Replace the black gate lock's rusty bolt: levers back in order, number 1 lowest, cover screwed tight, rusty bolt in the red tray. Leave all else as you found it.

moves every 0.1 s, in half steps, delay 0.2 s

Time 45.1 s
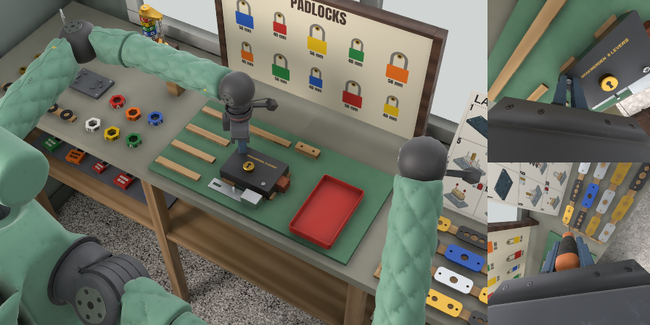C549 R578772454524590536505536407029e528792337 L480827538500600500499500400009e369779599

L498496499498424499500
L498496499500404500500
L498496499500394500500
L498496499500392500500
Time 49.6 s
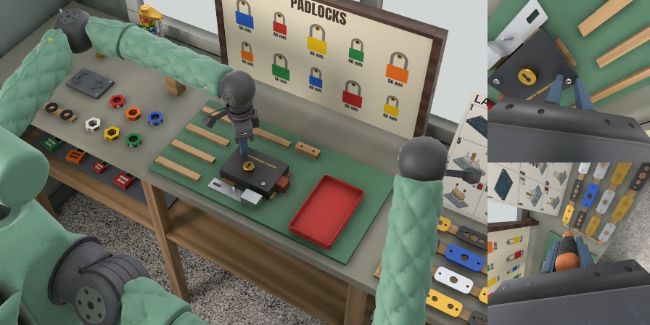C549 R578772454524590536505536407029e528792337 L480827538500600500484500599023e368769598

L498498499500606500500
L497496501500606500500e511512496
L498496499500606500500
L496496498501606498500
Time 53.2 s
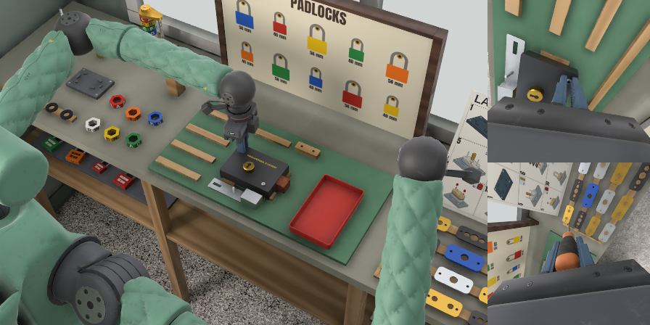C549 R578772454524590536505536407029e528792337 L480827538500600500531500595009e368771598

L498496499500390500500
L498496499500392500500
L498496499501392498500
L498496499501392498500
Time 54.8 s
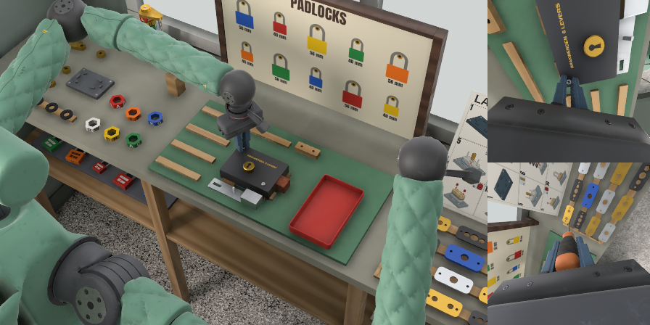C549 R578772454524590536505536407029e528792337 L480826537500600500414500449009e368758596

L499462502500506500500
L511462501500524500500
L523468502500546500500
L533480505500564500500
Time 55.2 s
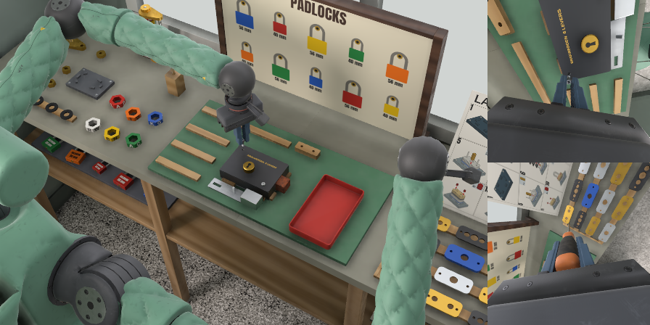C549 R578772454524590536505536407029e528792337 L480818538500600500412500453009e367755595

L540494504501574498500
L544500505501582498500
L546502506500588500500
L546502506500590500500
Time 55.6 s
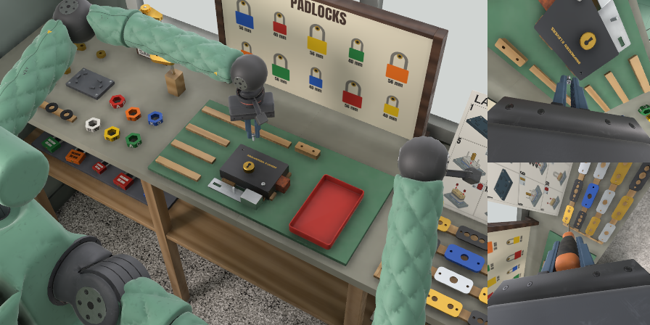C549 R578772454524590536505536407029e528792337 L488815539500600500400500500009e373757593

L547502504501590498500
L546504506501588498500
L548504507501588498500
L546502506501588498500
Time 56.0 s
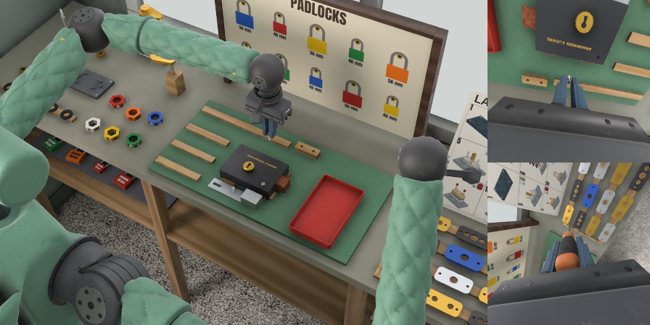C549 R578772454524590536505536407029e528792337 L499817540500600500422500562009e381763590

L547502504500590500500
L548502507500590500500
L546502506501588498500
L541510506499580497500
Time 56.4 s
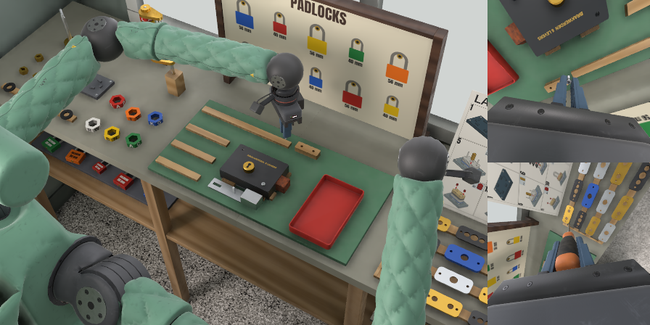C549 R578772454524590536505536407029e528792337 L510818541499600500477500597009e389767585

L534518503499568497500
L521528503501544498500
L506528501
L497518501500502500500
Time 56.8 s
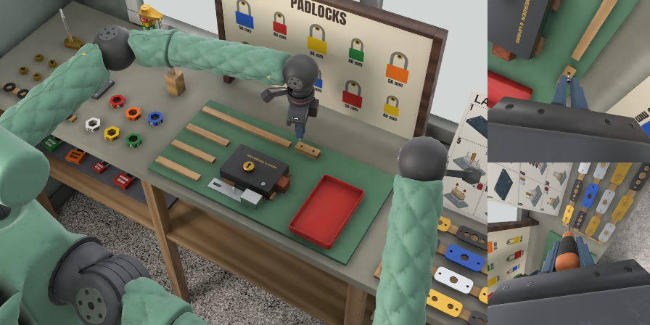C549 R578772454524590536505536407029e528792337 L519821542500600499531500595009e396771581

hold
hold
hold
hold
hold
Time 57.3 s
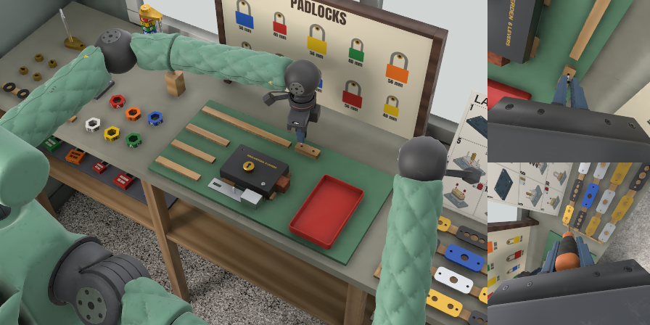C549 R578772454524590536505536407029e528792337 L519825543500600500534500594009e397773580

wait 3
L496502498
L497508496
L499508497
L498506499
L497504501
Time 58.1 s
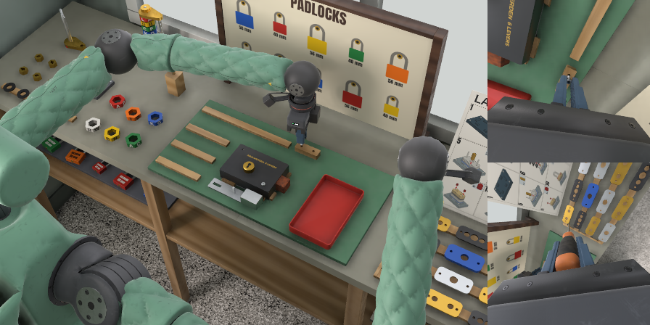C549 R578772454524590536505536407029e528792337 L519826542500600500534500594009e397774580

L497506501
L498508499
L496510498
L496508498
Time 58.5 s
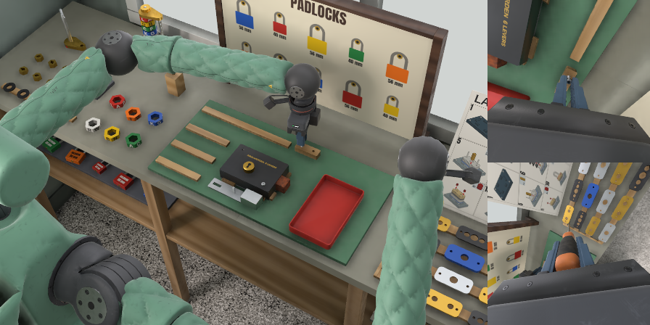C549 R578772454524590536505536407029e528792337 L519828542500600500534500594009e397775580

L497506501
L498502499
L498500499
L496500498
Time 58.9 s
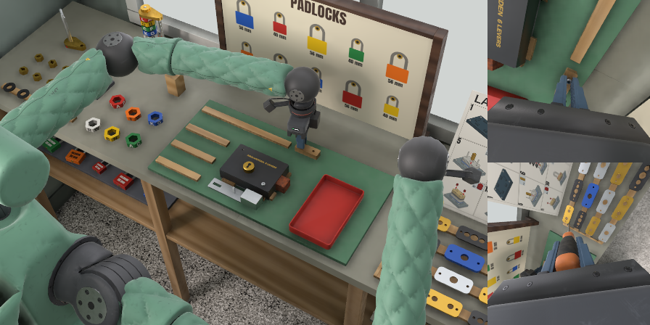C549 R578772454524590536505536407029e528792337 L519831542500600500534500594009e397776581

hold
hold
L497496501500500500514
hold
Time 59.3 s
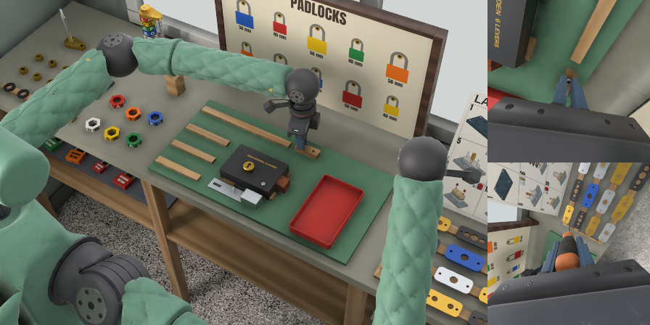C549 R578772454524590536505536407029e528792337 L519831542500600500534500594009e397777581

hold
hold
L496494498
L496480498
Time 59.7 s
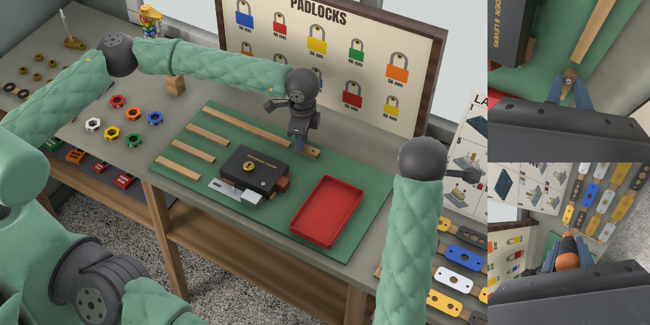C549 R578772454524590536505536407029e528792337 L519831542500600500534500594023e397777581

L496464498500502500500
L495450496500510500500
L491446491501520498500
L484456482500542500500
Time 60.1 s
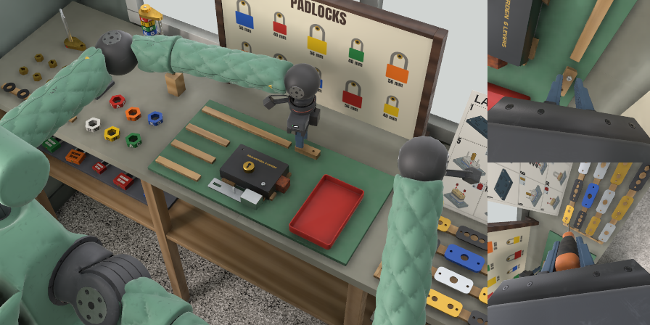C549 R578772454524590536505536407029e528792337 L519827542500600500535500594023e397775580

L478472472500566500500
L474486466500580500500
L471492464500588500500
L468496460500592500500
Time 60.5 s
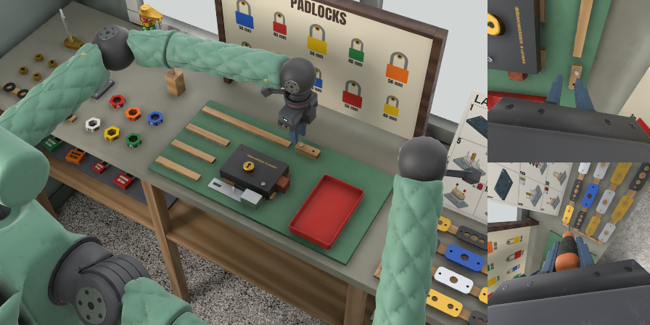C549 R578772454524590536505536407029e528792337 L516819538500600500567500574023e396771581

L467498458500598500500
L465498457500602500500
L467498458500602500500
L467498458500602500500
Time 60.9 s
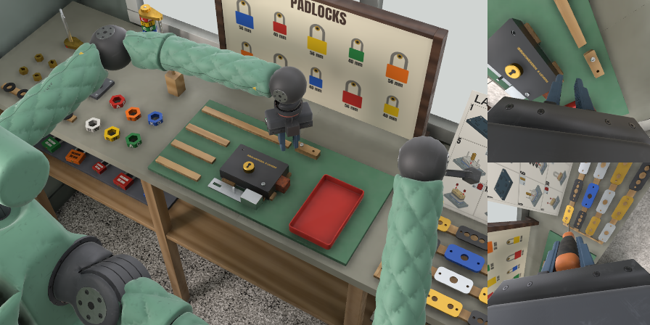C549 R578772454524590536505536407029e528792337 L509819529501600500599499513023e394772583

L467498458500600500500
L465496457500602500500
L467496458502600501500
L468496456502600501500
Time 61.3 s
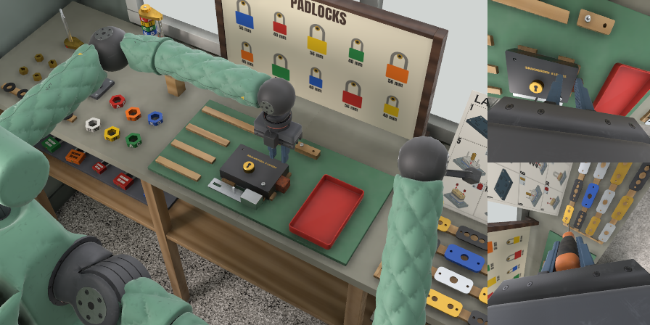C549 R578772454524590536505536407029e528792337 L503819521501600500585499448023e393774584

L467498458499600502500
L468498460499596502500
L472498465500584500500
L481508475500560500500
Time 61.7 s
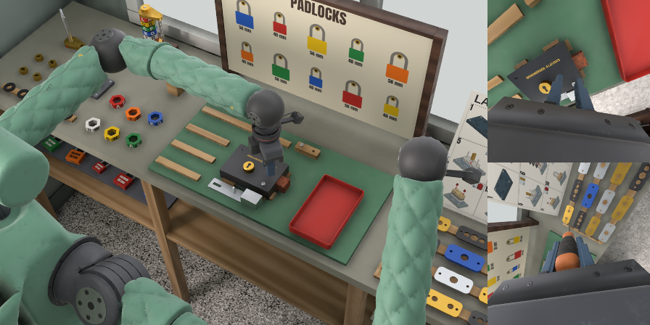C549 R578772454524590536505536407029e528792337 L496819511500600500518500402023e393776584

L489518486500534500500
L494512495500512500500
L495502497
hold
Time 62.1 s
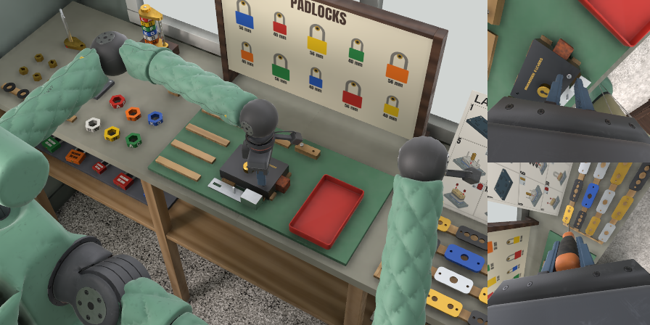C549 R578772454524590536505536407029e528792337 L493822507500600500479500402023e393778584

hold
hold
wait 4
L500508500500496500500
L500520500500494500500
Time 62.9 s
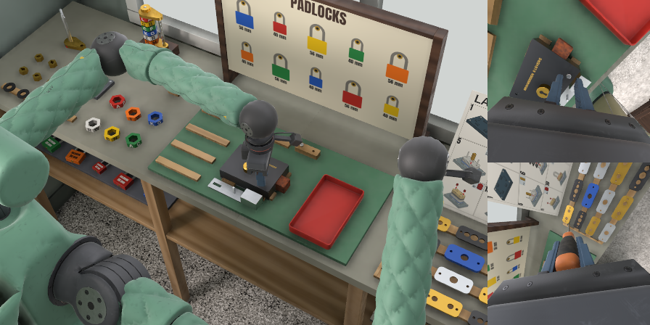C549 R578772454524590536505536407029e528792337 L492822507500600500479500402023e393779584

L498522499500494500500
L498516499
hold
L498500499500500500477
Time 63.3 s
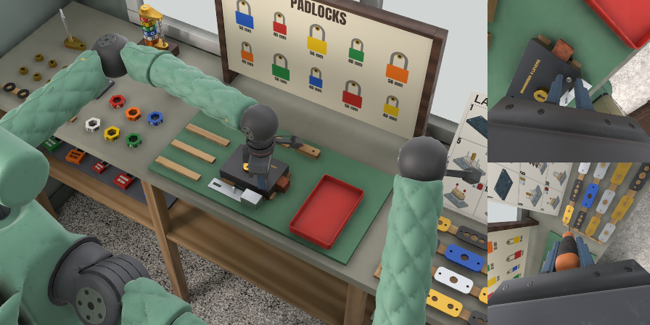C549 R578772454524590536505536407029e528792337 L493826507500600500483500402023e393781584

hold
hold
hold
hold
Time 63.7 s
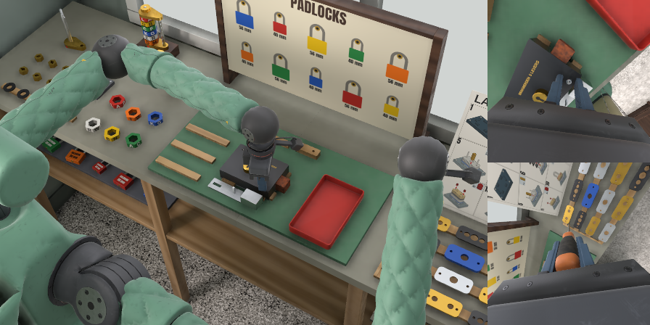C549 R578772454524590536505536407029e528792337 L493827507500600500483500401022e393781584

hold
L496498500500496500500
L496498500500476500500
L496498500500450500500
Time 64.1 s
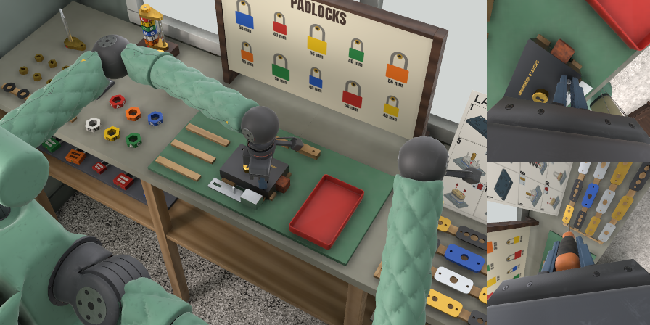C549 R578772454524590536505536407029e528792337 L493827507500600500483500401008e393781584

L496498500500422500500
L496498500500404500500
L496498500500394500500
L496498498500392500500
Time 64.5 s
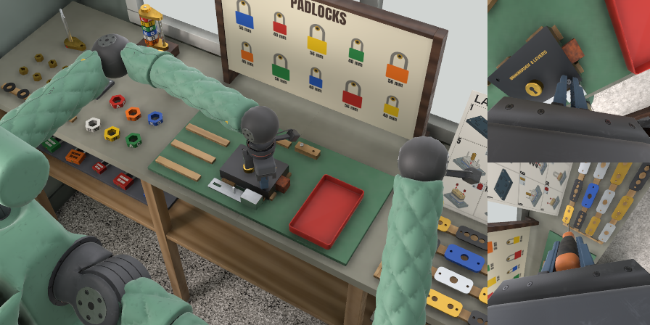C549 R578772454524590536505536407029e528792337 L493827507500600500527500404008e393781584

L496498498500390500500
L496498498500392500500
L496498498500392500500
L498498499500392500500
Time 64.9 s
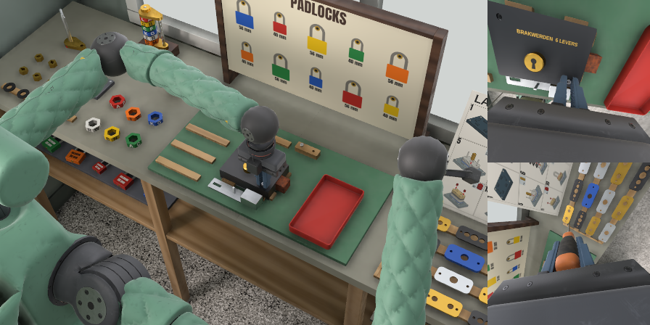C549 R578772455524590536505536407029e528792337 L493827507500600500588500452008e393779584

L498498499500392500500
L498498499500392500500e508486493
L498498499500390500500
L498498499500394500500
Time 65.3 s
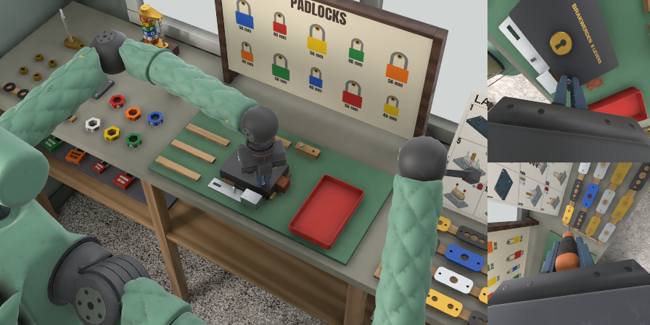C549 R578772454524590536505536407029e528792337 L492827507500600500595500531008e393777584

L498498499501394498500
L498498499501394498500
L500498500500394500500
L500498500500392500500
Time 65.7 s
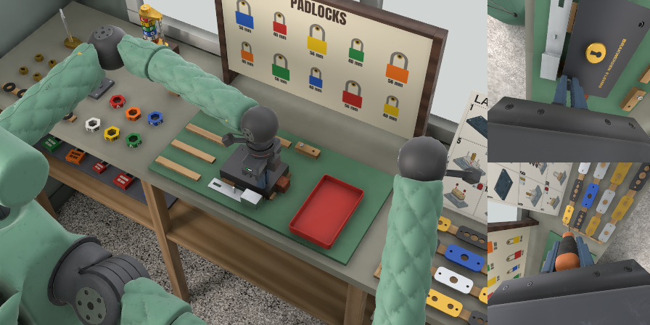C549 R578772454524590536505536407029e528792337 L492827507500600500545500589008e392773584

L500498500501394498500
L500498500501390498500
L500498500500390500500
L500498500502392501500
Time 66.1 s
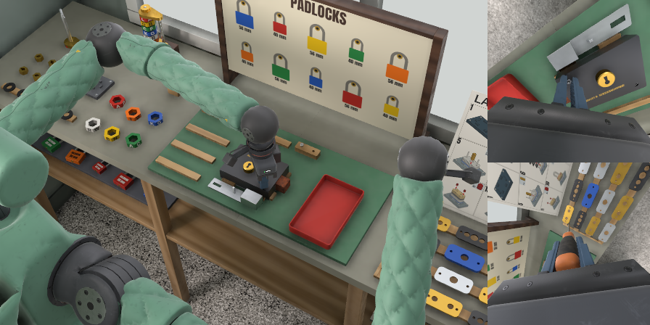C549 R578772454524590536505536407029e528792337 L492827507500600500467500594008e392770584

L499498502503392499500
L499498502503390499500
L499498502501390498500
L499498502501398498500
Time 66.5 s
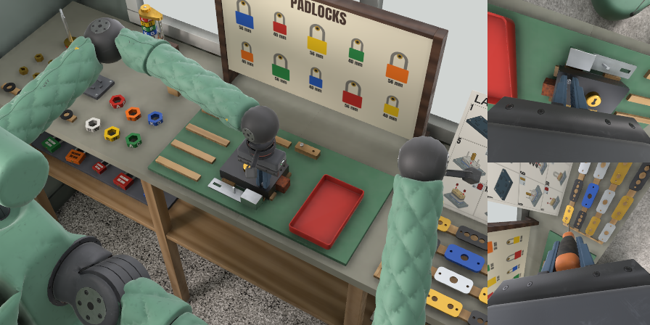C549 R578772454524590536505536407029e528792337 L492827506500600500409500541008e392767583

L499498502500412500500
L497498501502434501515
L497498501502464501500
L497498501501488498500
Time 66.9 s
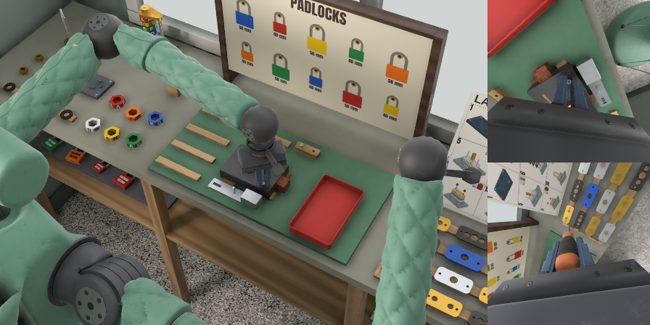C549 R578772454524590536505536407029e528792337 L493827506500600499404500473008e392763583

hold
L498496499500500500500
L498496499
hold
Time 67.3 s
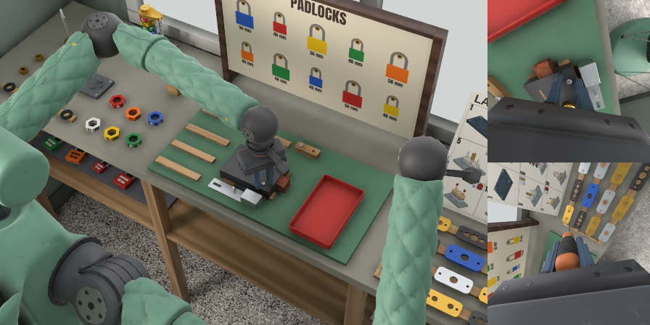C549 R578772455524590536505536407029e528792337 L493827507500600500407500463023e391761583

hold
hold
L498496499500526500500
L498496499500552500500
L496498498500578500500
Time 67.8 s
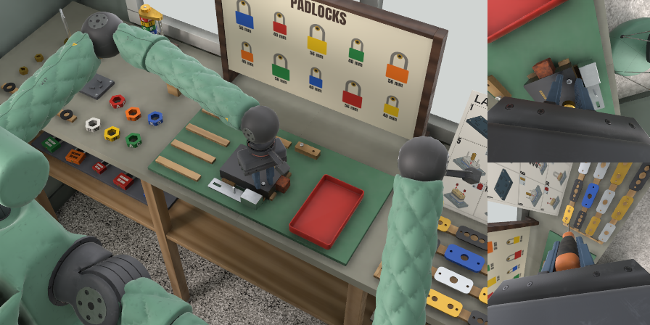C549 R578772454524590536505536407029e528792337 L493827507500600500407500463023e392761583

L496498498500596500500
L497496501500606500500
L497496501501608498500
L496498498499606497500
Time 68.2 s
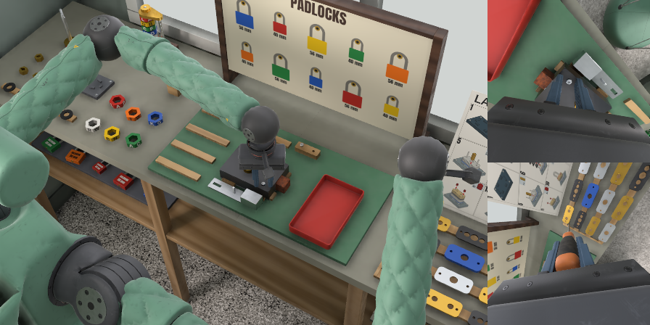C549 R578772454524590536505536407029e528792337 L493827507499600500401499516023e392765583

L496498498500606500500
L498498499500608500500
L498496499500606500500
L498496499500608500500
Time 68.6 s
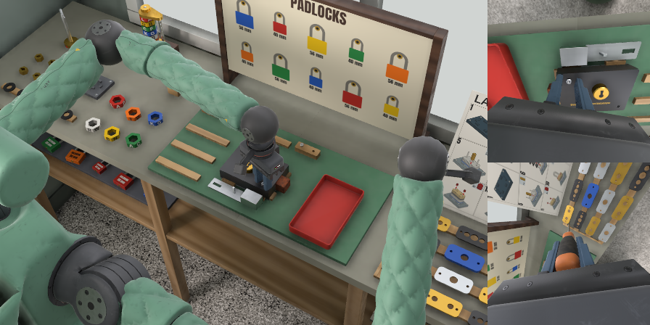C549 R578772454524590536505536407029e528792337 L493827507500600500444500583023e392769584

L498496499500608500500
L497498501500608500500
L497498501500606500500
L496498498498606499500
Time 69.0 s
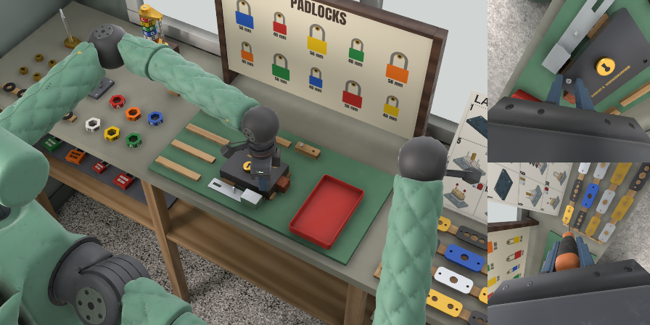C549 R578772454524590536505536407029e528792337 L493827507500600500520500598023e393772584

L496496498498608499500
L498496499500608500500
L498496499500608500500
L498498499500608500500
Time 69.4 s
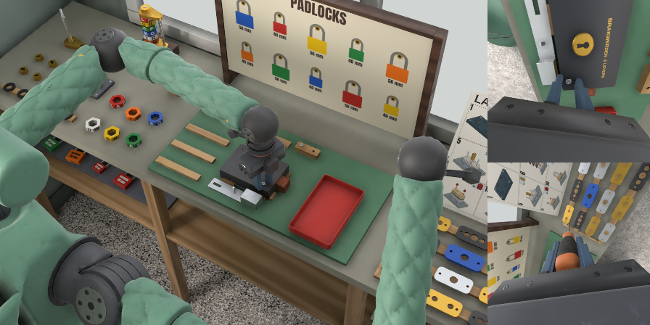C549 R578772454524590536505536407029e528792337 L493827507500600499584500554023e393776584

L497498501501606498500
L496498498500606500500
L496496498500608500500
L498496499500608500500
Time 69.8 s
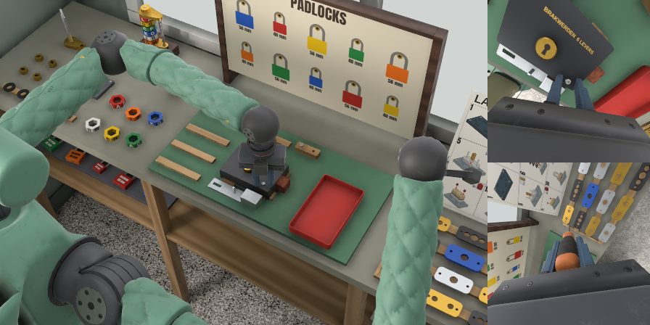C549 R578772454524590536505536407029e528792337 L493827507500600500597500477023e393778584

L497496501500606500500
L498498499500608500500
L498498499500606500500
L496498498500588500500
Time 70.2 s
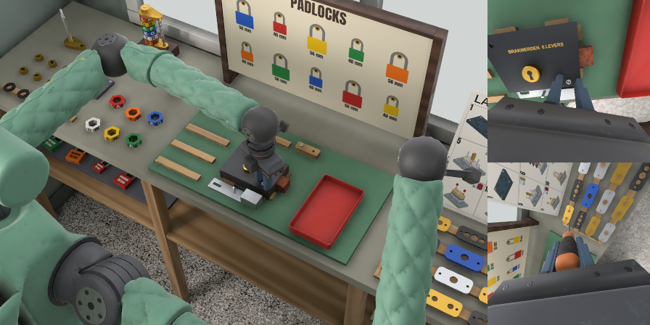C549 R578772454524590536505536407029e528792337 L493827507500600500551500414023e393780584

L496496498500564500476
L498496499500536500500
hold
hold
